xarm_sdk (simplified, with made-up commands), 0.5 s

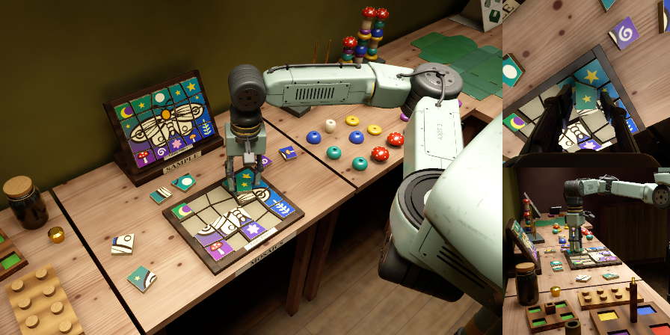R 647 -35 737, 0 0 -100, -60 -80 0, 46. Base. Camera 151 433 1418, 52 -51 -69, -68 -73 3
arm.set_servo_cartesian([646.6, -34.7, 736.5, 179.9, -0.1, -36.7])
arm.set_gripper_position(325)
base.move(0.0, 0.0, 0.0)

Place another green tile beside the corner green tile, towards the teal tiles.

arm.set_servo_cartesian([645.7, -34.3, 733.1, 179.9, -0.2, -36.6])
arm.set_gripper_position(204)
base.move(0.0, 0.1, 0.0)
